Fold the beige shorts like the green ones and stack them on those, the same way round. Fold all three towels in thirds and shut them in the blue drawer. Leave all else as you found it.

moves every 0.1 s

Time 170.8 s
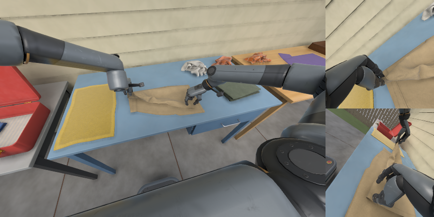C552 R542633368499600500400499506017t517523623i526570625m506544575r487540567e606544302 L449615372497599512527513404000t517459624i524443626m506442625r487451621e415514287 E486552

R499500499
hold
hold
R499502500
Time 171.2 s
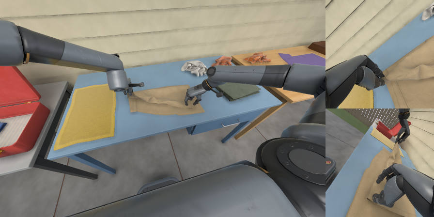C552 R542633367499600500400499507017t517523623i526570625m506544575r487540567e606543302 L449615372497599512527513404000t517459624i524443626m506442625r487451621e415514287 E486552

R499505500
R499508500
R499510500
R500509500
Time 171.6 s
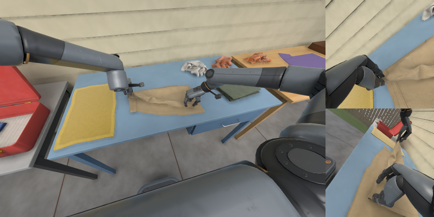C552 R541637368499600500400499507017t517523623i526570625m506544575r487540567e605545303 L449615372497599512527513404000t517459624i524443626m506442625r487451621e415514287 E486552

R500507500
hold
hold
hold
R500500500
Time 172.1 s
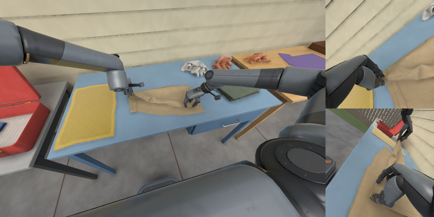C552 R541638368499600500400499507018t517523623i526570625m506544575r487540567e605546304 L449615372497599512527513404000t517459624i524443626m506442625r487451621e415514287 E486552

R500502500
R500504500
R500504500
R500504499
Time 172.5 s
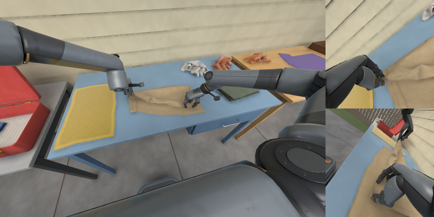C552 R541639368499600500400499507017t517523623i526570625m506544575r487540567e605547304 L449615372497599512527513404000t517459624i524443626m506442625r487451621e415514287 E486552

R500503499
R500502499
R500502500
hold
R500502499t500499501
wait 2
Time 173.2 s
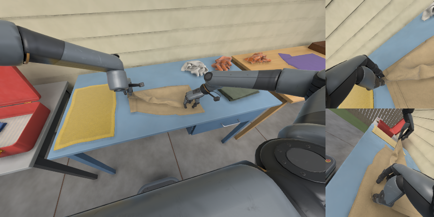C552 R541640368499600501400499507018t517523624i526570625m506544575r487540567e605547304 L449615372497599512527513404000t517459624i524443626m506442625r487451621e415514287 E486552

R500502500
hold
hold
Rt499499500
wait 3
Rt500506500i500495500
hold
Ri499495500
Rt500506500i499495500
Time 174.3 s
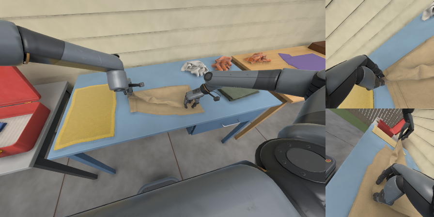C552 R541640368499600501400499507012t516526624i525566625m506544575r487540567e605547304 L449615372497599512527513404000t517459624i524443626m506442625r487451621e415514287 E486552

Rt500506500i499494500
Rt500507500i499494500
Rt500508499i499493499
Rt500508499i499493499
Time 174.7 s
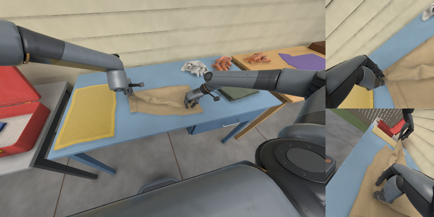C552 R541640368499600501400499507005t516531624i525561626m506544575r487540567e605547304 L449615372497599512527513404000t517459624i524443626m506442625r487451621e415514287 E486552

Rt501508499i500493499
Rt501507499i499494499
Rt501502499i499493499
R500503499
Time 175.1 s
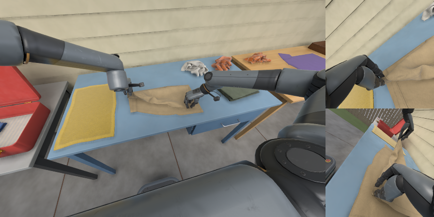C552 R541640368499600501400499507000t516534624i524557626m506544575r487540567e605547304 L449615372497599512527513404000t517459624i524443626m506442625r487451621e415514287 E486552

Rt501503499i500496499
R500502499t502514496i499489495m500500499r500500499
Rt503525491i498479489m500500497r500500497
Rt504531487i498474485
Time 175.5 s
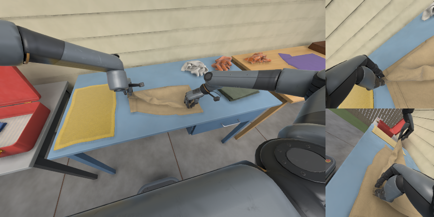C552 R541640368499600501400499507000t516537623i524552624m506544573r487540565e605547304 L449615372497599512527513404000t517459624i524443626m506442625r487451621e415514287 E486552

Rm500500497r500500497
Rm500500497r500500497 L500500500
Rt505527488m500500497r500500497
R500503500m500500497r500500497
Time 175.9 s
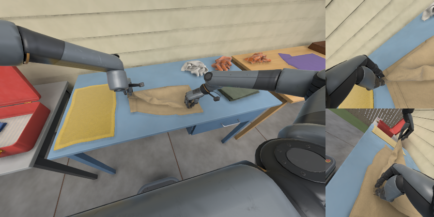C552 R541640368499600501400499507000t515538623i524552624m506544569r487540561e605547304 L449615372497599512527513404000t517459624i524443626m506442625r487451621e415514287 E486552

Rm500500497r500500497
R500502499m500500497
Rm500500497r500501498
Rm500500497r500501498
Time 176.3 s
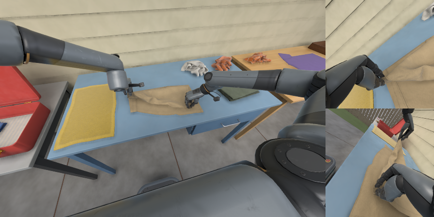C552 R541640368499600501400499507000t515538623i524552624m506544566r487541558e605547304 L449615372497599512527513404000t517459624i524443626m506442625r487451621e415514287 E486552

hold
Rm500501498r500501499
hold
Rr500501499
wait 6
R500497500
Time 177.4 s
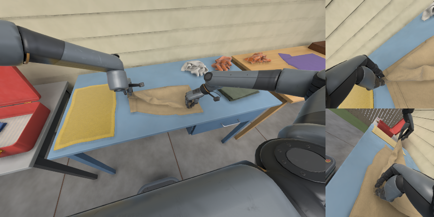C552 R541640368499600501400499507000t515538623i524552624m506545563r486543556e605547304 L449615372497599512527513404000t517459624i524443626m506442625r487451621e415514287 E486552

R500490501
R500482503499501500500
R500477504500502500500
R498474504500502500500
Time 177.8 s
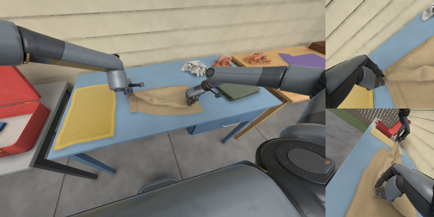C552 R541633369499600500400499508000t513540622i524552624m506545563r486543556e606544303 L449616372497599512527513404000t517459624i524443626m506442625r487451621e415514287 E486552

R498475505500503500500
R498480506
R499486504500501500500
R500493502
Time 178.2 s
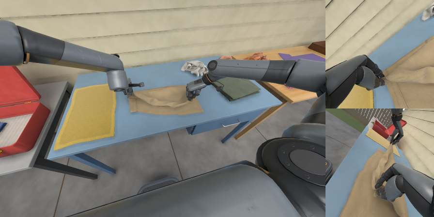C552 R540625371499600500401499511000t511541622i524550623m506545563r486543556e606542301 L449615372497599512527513404000t517459624i524443626m506442625r487451621e415514287 E486552

hold
hold
hold
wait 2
R502492500502501500500 L499499501
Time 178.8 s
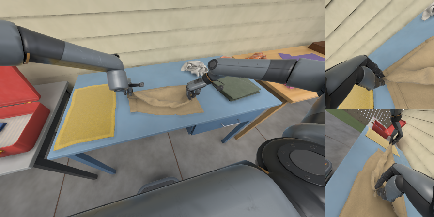C552 R540624371499600501401499512000t511542622i524550623m506545563r486543556e606542301 L449615372497599512527513404000t517459624i524443626m506442625r487451621e415514287 E486552

R504482501504501500500 L498497502
R505471503506501500500 L497495503
R507465504508502500500 L497493505501500500500
R507463506509502501500 L496493507
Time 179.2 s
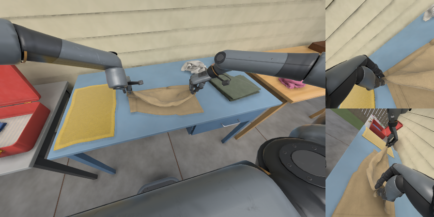C552 R543611373499599511401497514000t510542621i524550623m506545563r486543556e609537296 L448613374496599513527513405000t517459624i524443626m506442625r487451621e415514287 E486552

R506462508510502501500 L495492508
R504463511510502500500 L495492510501500500500
R503464514510502500500 L495492511
R501466518510503500500 L495491512
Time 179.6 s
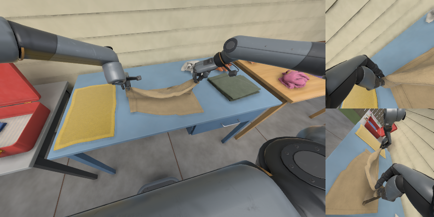C552 R545595379498597526402494516000t510542621i524549623m506545563r486543556e612533290 L445610378496599514527514405000t517459624i524443626m506442625r487451621e414514287 E486552

R499469523509503500500 L496491512501500500500
R497472526509503500500 L496491513
R496475528509503500500e494497510 L496491514
R495477530508503499500i498479488 L496491515
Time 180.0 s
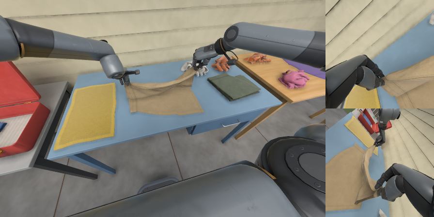C552 R543583391500592538402492520000t510542621i524549623m506545563r486543556e610532292 L443606384496599515526515405000t517459624i524443626m506442625r487451621e414516287 E486552

R494479531509502499500 L495493515
R494483533509503500500 L494494516501500500500
R494485535509503500500t510523490 L495494517
R493488535509503499500 L495495518
